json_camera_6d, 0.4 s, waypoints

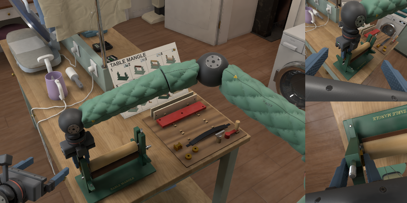R -265 229 1113, 1 78 62, 84 -34 41, 31. L -302 187 848, 31 -25 92, 94 19 -27, 110. Base. Camera 1032, -1 -79 -62
{"right": {"position": [-0.265, 0.229, 1.113], "rotation": [-0.537, -0.518, 0.666, 0.843, -0.342, 0.415], "gripper": 0.031}, "left": {"position": [-0.302, 0.187, 0.848], "rotation": [0.107, -0.948, -0.299, 0.943, 0.192, -0.271], "gripper": 0.110}, "base": [0.000, 0.000, 0.000]}

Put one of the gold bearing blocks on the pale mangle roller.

{"right": {"position": [-0.264, 0.233, 1.115], "rotation": [-0.538, -0.517, 0.666, 0.843, -0.342, 0.415], "gripper": 0.021}, "left": {"position": [-0.302, 0.187, 0.847], "rotation": [0.109, -0.948, -0.299, 0.943, 0.193, -0.270], "gripper": 0.110}, "base": [0.000, 0.000, 0.000]}
